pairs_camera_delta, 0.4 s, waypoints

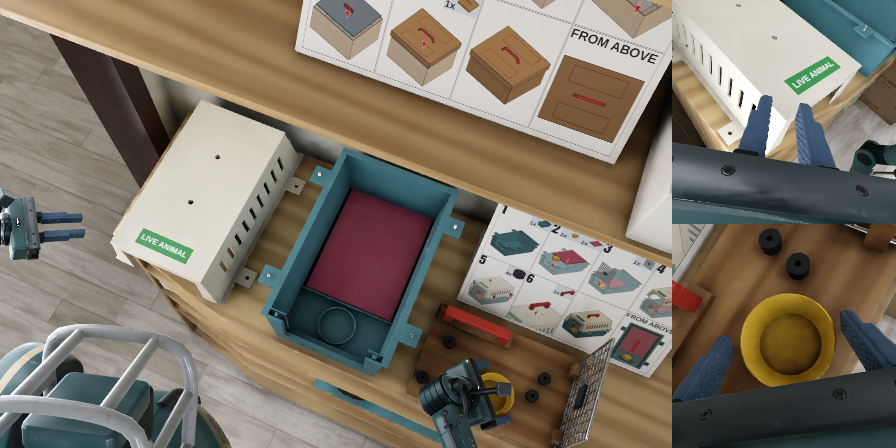R 313 335 1322, 62 16 77, 29 87 -41, 102. L -507 4 1300, 85 -5 53, 29 87 -39, 24. Base. Camera 2248, 0 -41 -91

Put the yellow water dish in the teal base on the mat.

R: rotation rx=+0.0 ry=+0.1 rz=+0.1 grip=-23 | base forward=+0 left=+0 turn_left=+0.0
